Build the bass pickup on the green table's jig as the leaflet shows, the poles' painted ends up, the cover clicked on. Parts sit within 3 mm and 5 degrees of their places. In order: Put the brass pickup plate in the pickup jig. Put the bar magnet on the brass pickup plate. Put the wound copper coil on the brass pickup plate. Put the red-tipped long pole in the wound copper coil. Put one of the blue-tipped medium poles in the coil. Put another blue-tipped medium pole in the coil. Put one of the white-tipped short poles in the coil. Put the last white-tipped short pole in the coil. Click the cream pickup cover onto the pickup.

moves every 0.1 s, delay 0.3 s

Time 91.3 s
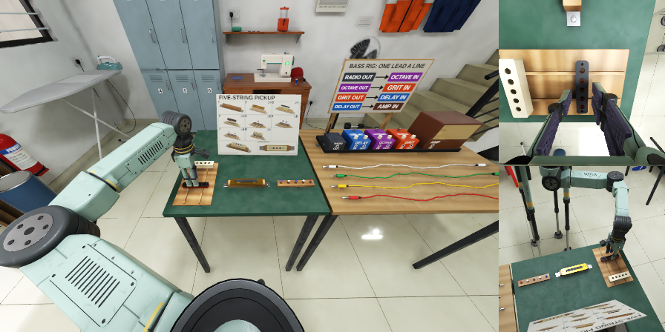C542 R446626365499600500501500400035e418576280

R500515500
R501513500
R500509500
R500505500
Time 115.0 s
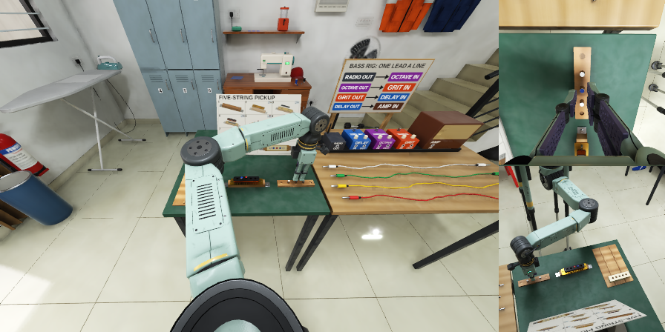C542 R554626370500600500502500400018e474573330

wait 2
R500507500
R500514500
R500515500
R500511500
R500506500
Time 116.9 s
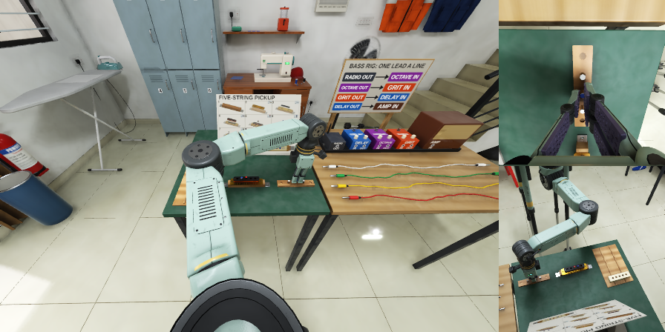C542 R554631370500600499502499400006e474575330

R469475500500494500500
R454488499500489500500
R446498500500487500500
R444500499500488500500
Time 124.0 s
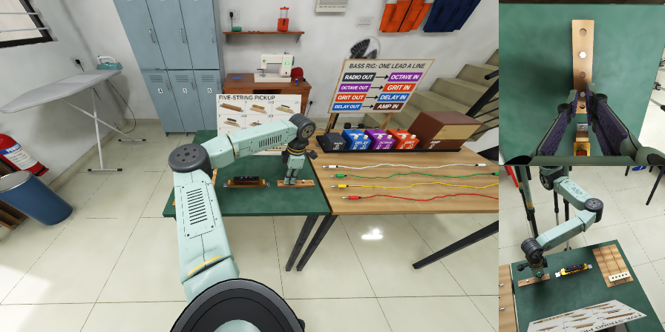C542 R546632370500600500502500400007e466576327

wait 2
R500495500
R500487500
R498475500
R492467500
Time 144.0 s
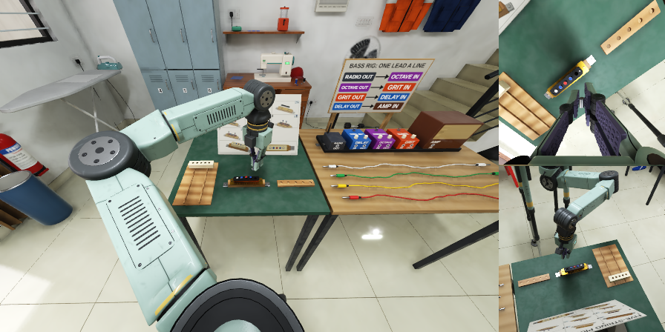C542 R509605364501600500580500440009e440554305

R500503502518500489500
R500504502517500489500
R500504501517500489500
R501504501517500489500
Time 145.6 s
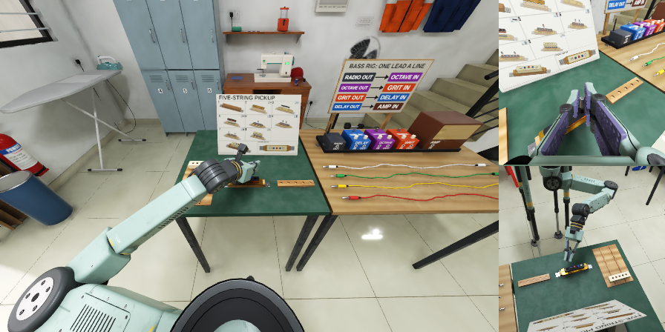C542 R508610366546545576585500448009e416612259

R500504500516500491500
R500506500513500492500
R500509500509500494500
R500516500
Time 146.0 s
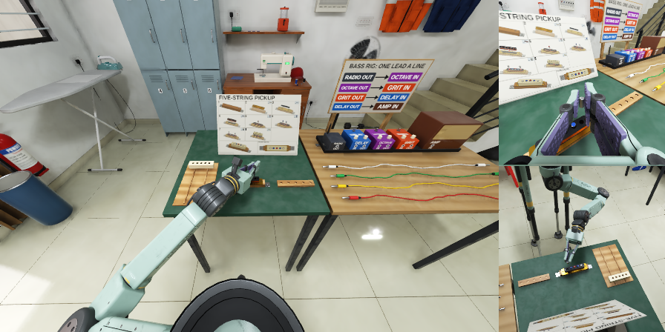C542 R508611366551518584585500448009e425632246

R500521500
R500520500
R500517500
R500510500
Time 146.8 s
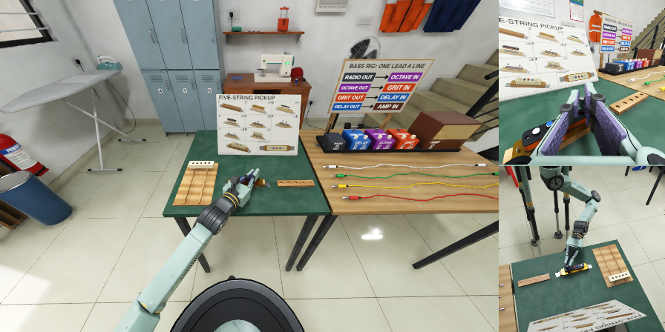C542 R508622366552506585586500448009e430639238

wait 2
R500503500
R500506500
R500507500
R500505500
R500504500
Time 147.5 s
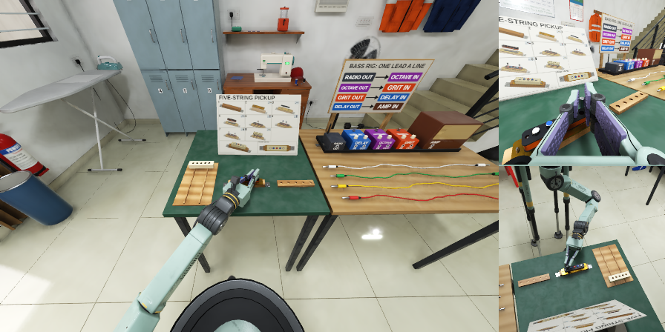C542 R508623366552506585585500448009e430639238

R500504500
R500504500
R500503500
hold
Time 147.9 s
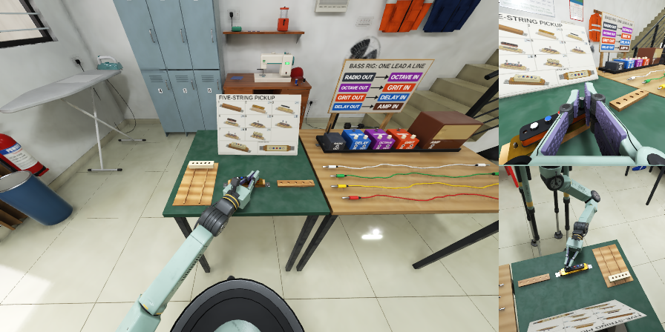C542 R508625366552506585585500448009e431640238

R500501500
hold
hold
hold
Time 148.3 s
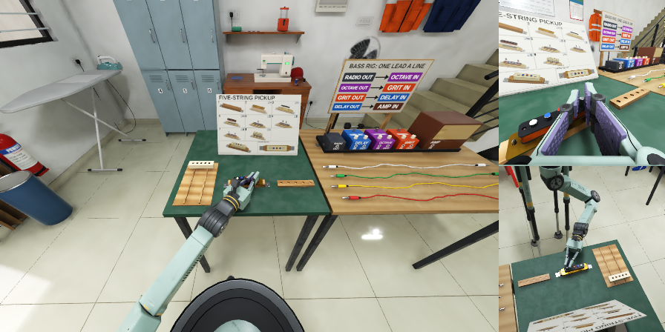C542 R508626366552506585585500448009e431640237

R499500500
R499500500500500500505
hold
hold
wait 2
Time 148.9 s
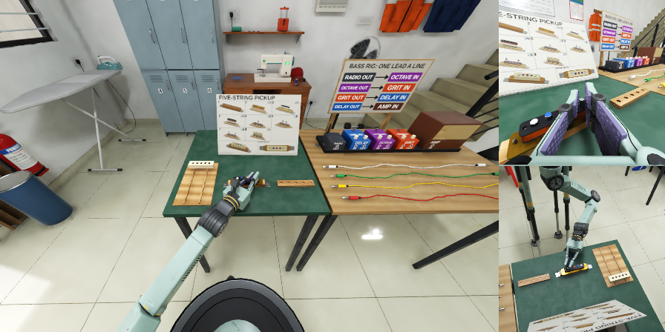C542 R507626366552506585585500448014e431640237

hold
R499494498
R497487497e494493500
R495482496e491490500
R494481496500500501528e489486501
R493485499498502504500e479471507
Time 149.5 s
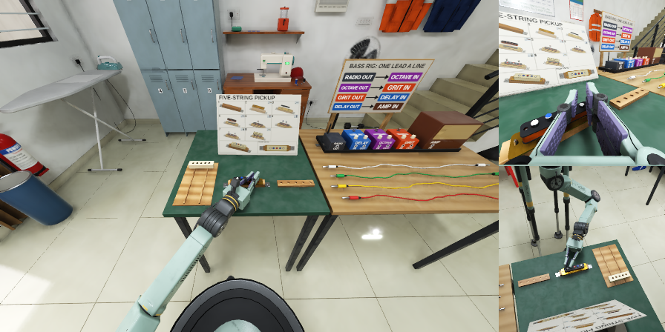C542 R507624366552506585585500448014e431639237

R492491503495505508500e468449514
R489494506493508512500e463428520
R486492508492509514500e464410522
R485492508492509514500e472398522
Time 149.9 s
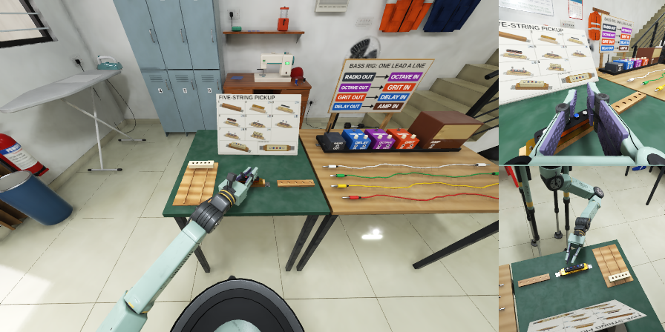C542 R505618365553509584585502447021e425632238

R485492508492508514500e485391522
R485492509493507514500e497412519
R485491509493507513500
R485492508492508513500
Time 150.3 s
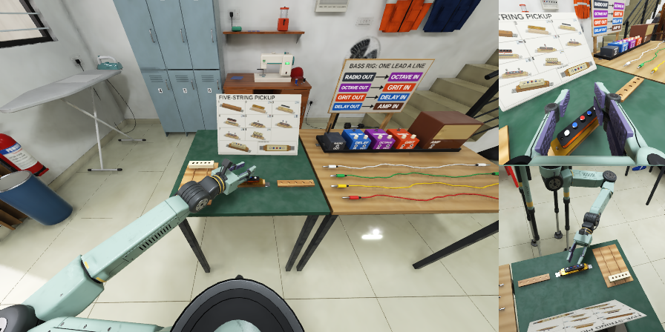C542 R498614368559532574575512435042e410586249

R485492508491509514500
R484492508491509515500
R484491509492509515500
R483491509492509515500
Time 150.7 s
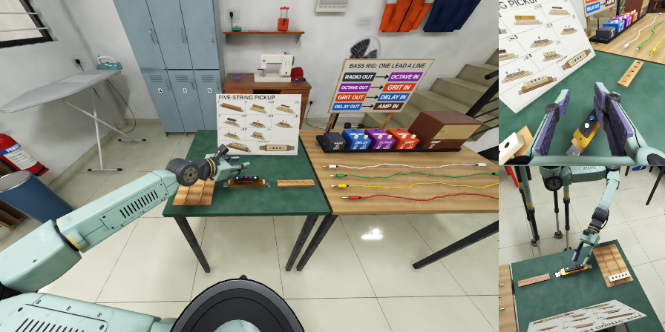C542 R493611371559548565566517427042e411575253

R483493509491508515500
R481495510491508515500
R478499512491508515500
R474503514492509515500
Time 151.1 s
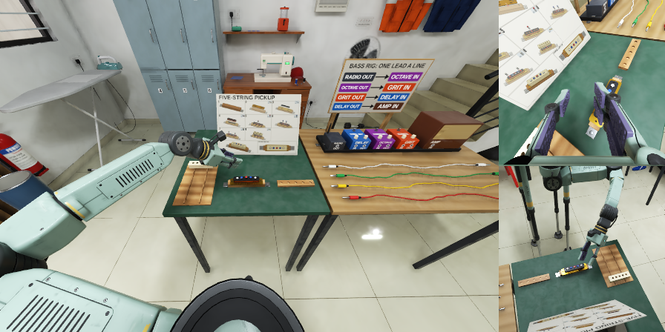C542 R486608375554567550551521417042e413570262

R472507515492509515500
R470510516491508515500
R468511517491508516500
R469511517492508516500
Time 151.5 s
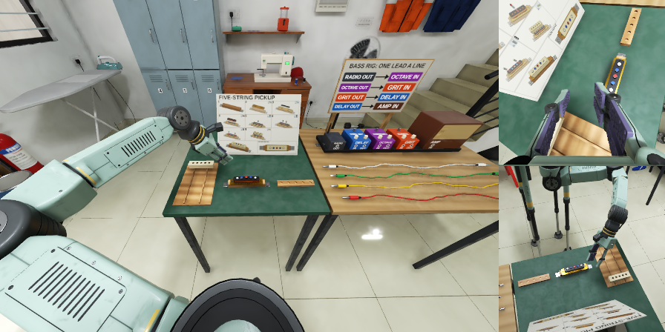C542 R476608380544583535536519409042e417562273

R469510517492509516500
R469510517492509516500
R468511517492508516500
R469512516492508516500
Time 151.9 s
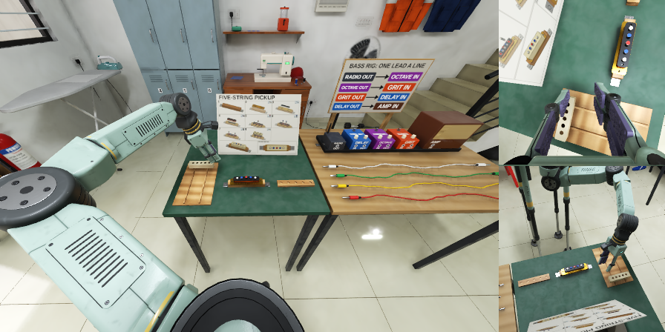C542 R462612387526595517519512403042e426558289

R472511515492508515500
R478514513494506512500
R485521509497503508500
R492524504499501504500
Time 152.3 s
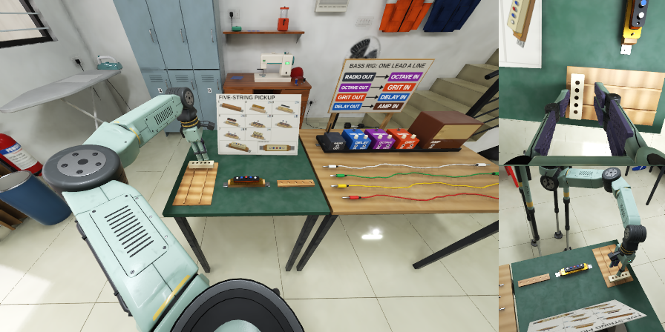C542 R451616393510599505506504400042e433557299

R497522501
R499514500
hold
hold
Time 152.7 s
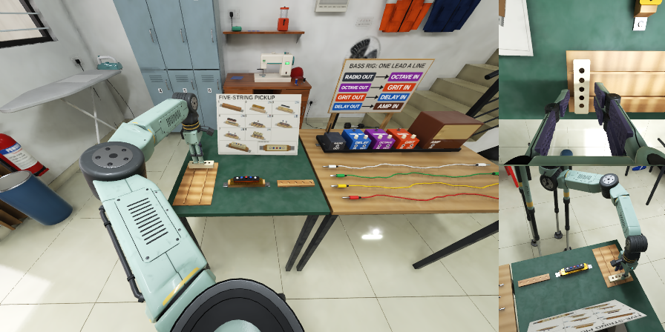C542 R446624396501600500501500400042e439560306

hold
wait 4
R501505500
R501509500
R500512500
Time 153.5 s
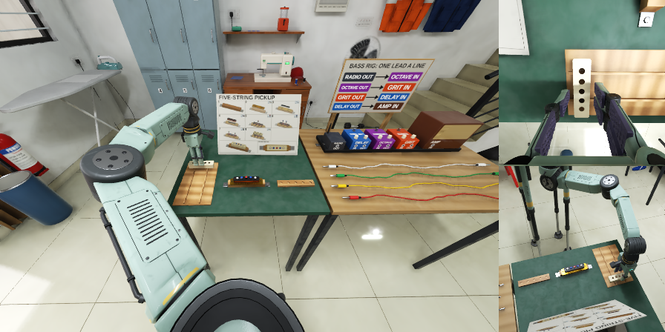C542 R446626396500600500502500400042e438562306

R500512501
R500510501
R500507500
R500504500
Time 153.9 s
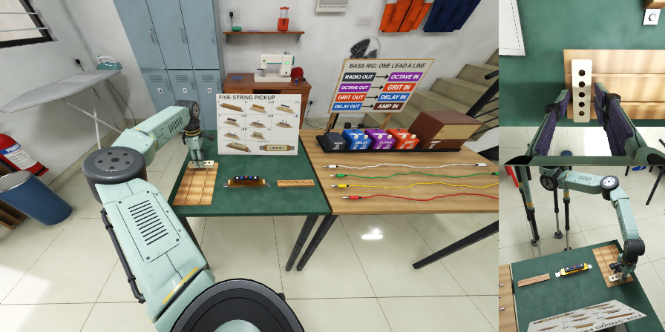C542 R446630396500600500502500400042e438563306

hold
hold
R500500500500500500460
R500500500500500500460
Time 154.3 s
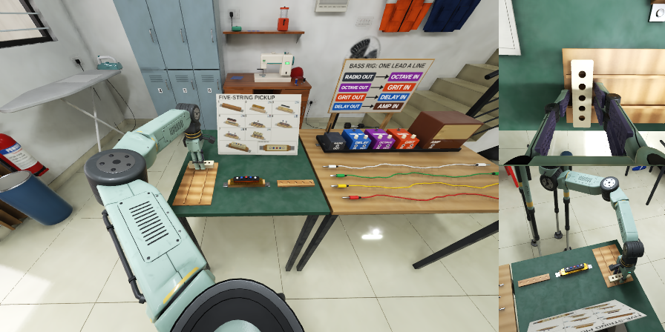C542 R446632396500600500502500400042e438565306

R500500500500500500460
R500500500500500500463
hold
hold
hold
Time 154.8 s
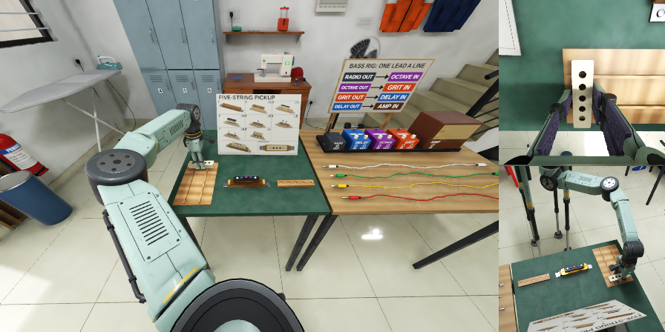C542 R446632396500600500502500400030e438565306

hold
hold
hold
R500493500
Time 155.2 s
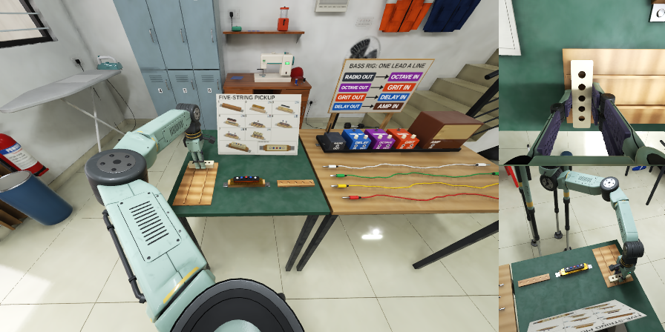C542 R446632396500600500502500400030e438565306

R501485499
R505472497
R513465494
R527471487
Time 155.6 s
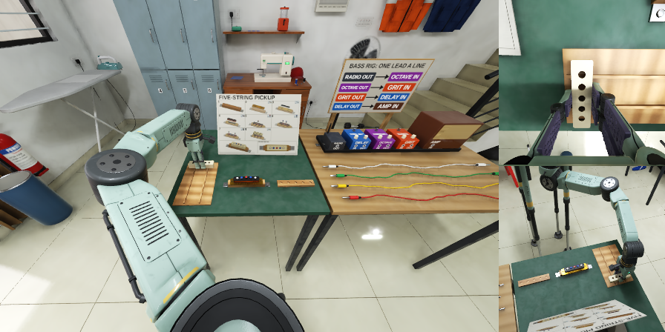C542 R446631396500600500502500400030e438564306

R541487479
R548497475
R550499475e499485492
R550500475e499493496
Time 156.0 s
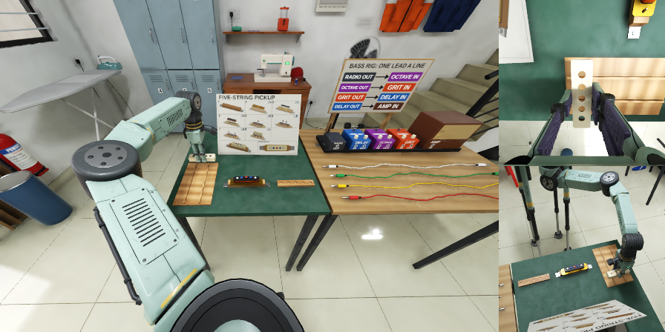C542 R454619392500600501502501400030e437556303

R550501475e498502499
R550501475e501502502
R550501475e505497504
R546500477e504505507
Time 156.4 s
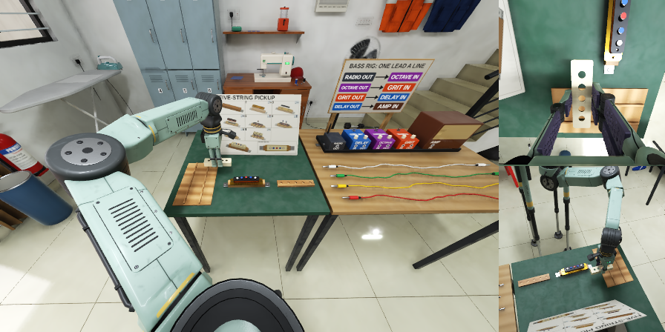C542 R472619383499600501502501400030e436552300

R540502480e503511509
R529504486e503509508
R516505492
R508504496
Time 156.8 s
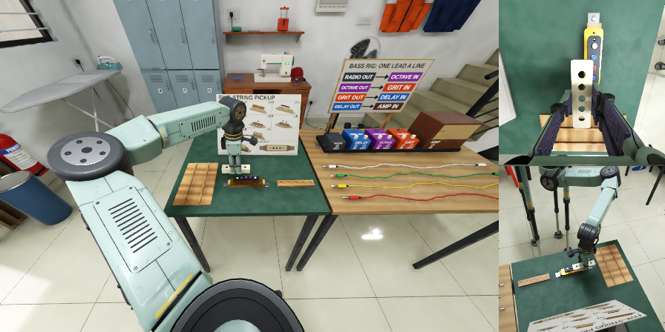C542 R494619372500600500502500400030e437554302

hold
hold
hold
hold
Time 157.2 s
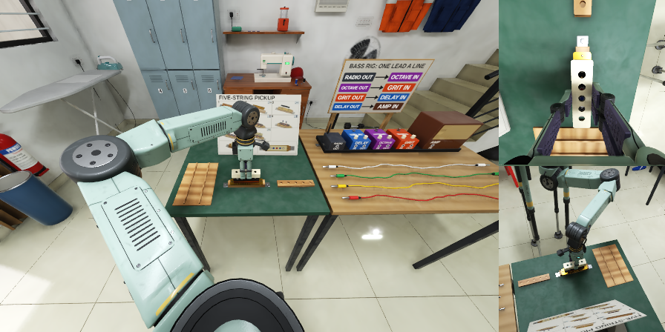C542 R500621369500600500502500400030e438555303

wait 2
R500504500
R500507500
R500509500
R500507500
R500509500
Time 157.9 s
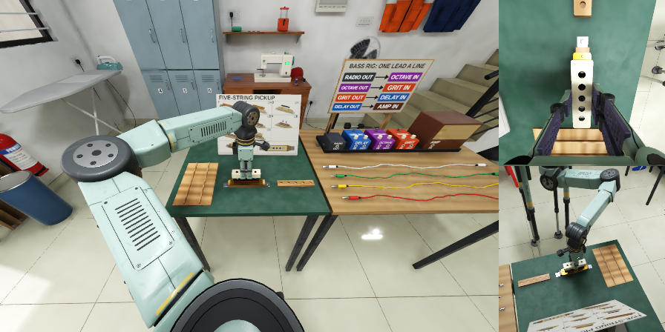C542 R500622369500600500502500400030e438556304

R500511500
R500512500
R500511500
R500510500
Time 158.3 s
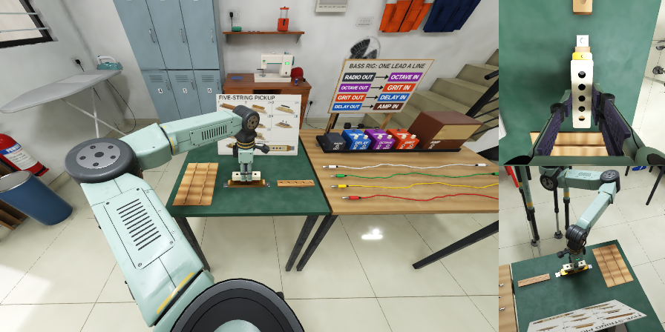C542 R500626369500600500502500400030e438558304

R500507500
hold
hold
hold
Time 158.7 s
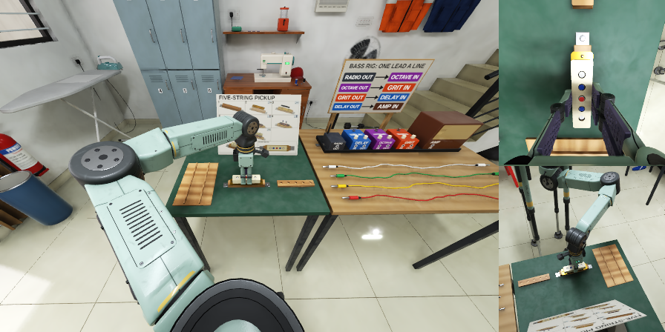C542 R500630369500600500502500400030e437560305

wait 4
R500504500
R500506500
R500508500
R500510500
R500513500
R500514500
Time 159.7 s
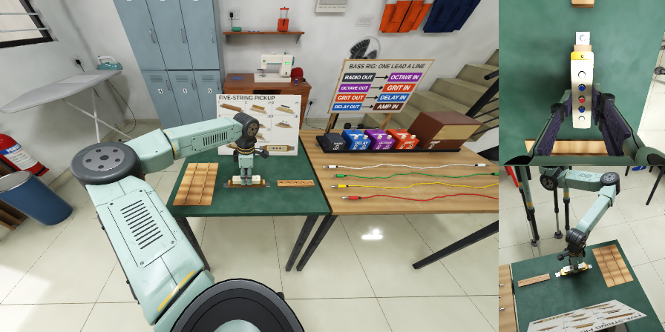C542 R500630370500600500502500400030e438560305

R500514500
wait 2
R500513500
R500510500
R500506500
R500503500
R500499500
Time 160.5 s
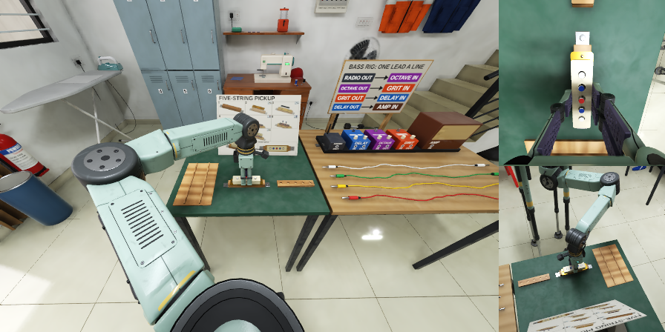C542 R500631370500600500502500400030e438560305

R500498500
R500496500
hold
hold
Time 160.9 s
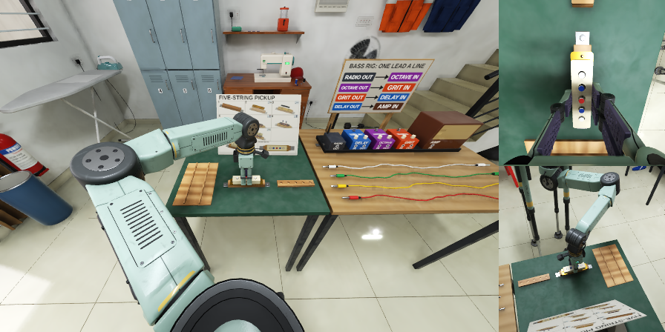C542 R500630369500600500502500400030e437560304

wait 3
R500501500
R500502500
R500502500
R500502500
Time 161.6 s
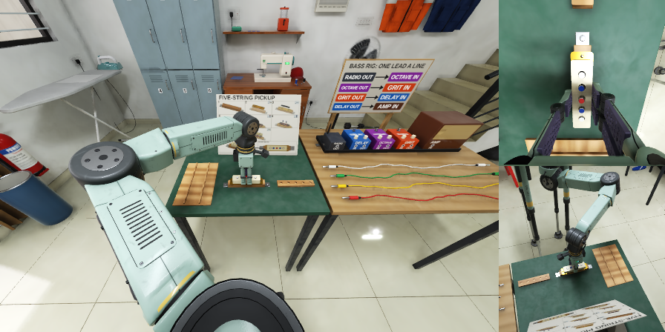C542 R500630369500600500502500400030e437559304

hold
R500501500500500500510
R500501500500500500507
hold
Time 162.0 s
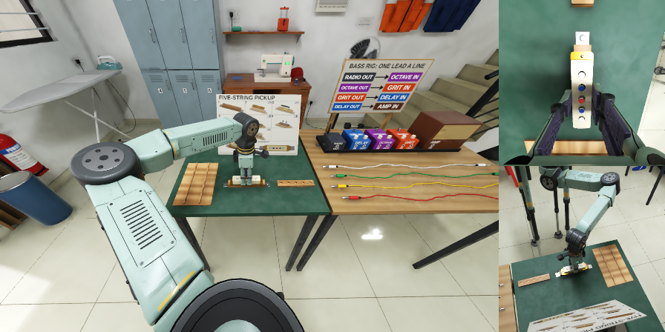C542 R500630369500600500502500400030e437560305

hold
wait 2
R500499500
R500493500
R500486500500500500523
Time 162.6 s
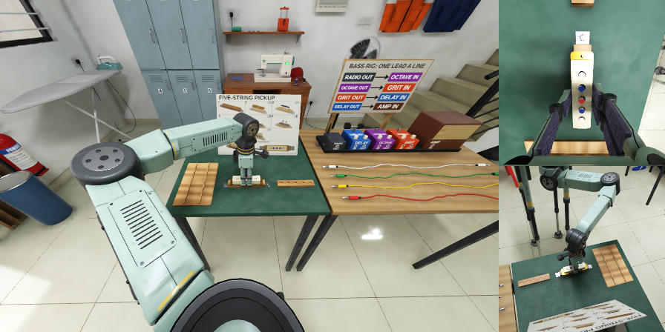C542 R500631369500600500502500400037e437560305

R500479499501500500500
R500476499504500500500
R500475497510500500500
R500476496515500500500
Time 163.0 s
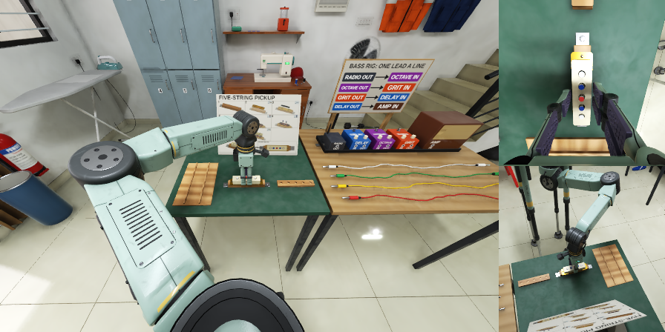C542 R500627369500600500502500400038e437557304

R500476495517500500500e483493475
R500475495518500500500e482502477
R500475496519500499500e483502476
R500475496519500500500e486495475
